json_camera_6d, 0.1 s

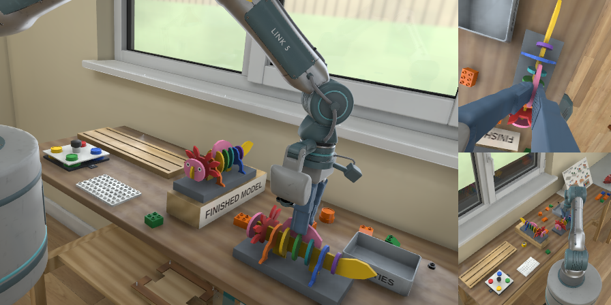R 139 143 712, -12 94 33, -58 21 -78, 5. Base. Camera 481, 10 -93 -35
{"arm": {"position": [0.139, 0.143, 0.712], "rotation": [0.803, 0.284, -0.524, -0.585, 0.206, -0.785], "gripper": 0.005}, "base": [0.000, 0.000, 0.000]}

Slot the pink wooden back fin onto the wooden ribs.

{"arm": {"position": [0.139, 0.146, 0.713], "rotation": [0.803, 0.283, -0.524, -0.585, 0.206, -0.785], "gripper": 0.000}, "base": [0.000, 0.000, 0.000]}
